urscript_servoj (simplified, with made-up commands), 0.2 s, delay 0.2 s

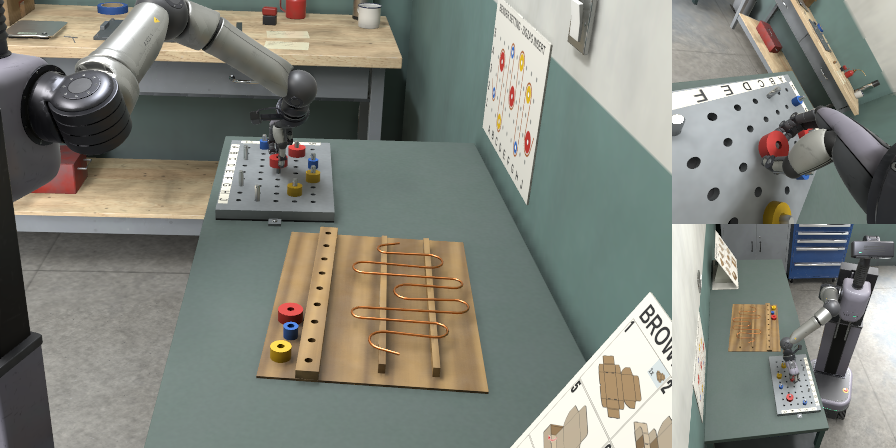R joints 114 -10 -44 84 -81 64 68, 574 -249 55, 0 0 -100, 80 60 0, 29, tips 13 17 104, 21 59 105, 5 59 105, -8 36 47. Torso joints 774. Base. Camera -938 -889 689, 86 29 -43, 34 -94 4
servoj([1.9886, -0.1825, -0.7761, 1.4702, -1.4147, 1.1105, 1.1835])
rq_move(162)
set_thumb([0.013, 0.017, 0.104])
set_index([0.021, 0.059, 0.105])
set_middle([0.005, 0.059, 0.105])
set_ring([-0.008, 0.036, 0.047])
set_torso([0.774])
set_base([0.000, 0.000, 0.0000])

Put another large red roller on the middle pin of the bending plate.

servoj([1.9643, -0.1726, -0.7652, 1.4620, -1.3969, 1.0970, 1.1632])
rq_move(208)
set_thumb([0.015, 0.034, 0.100])
set_index([0.019, 0.049, 0.103])
set_middle([0.005, 0.052, 0.102])
set_ring([-0.008, 0.037, 0.047])
set_base([0.000, 0.000, 0.0002])
